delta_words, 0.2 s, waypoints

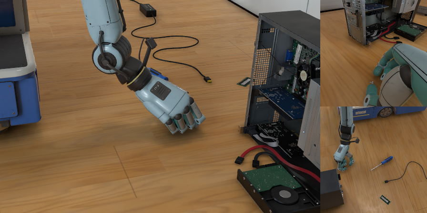R 80 570 982, 34 86 38, 75 0 -66, 12, tips 21 35 128, 21 77 129, 7 52 88, -11 48 79, -26 46 71. Camera 573, 1 47 88, 100 -3 0

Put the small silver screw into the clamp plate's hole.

R down 3 tipaway 2 cw 2 tipright 1 open 1t500500501i500500500m500500500r500500500l500500500
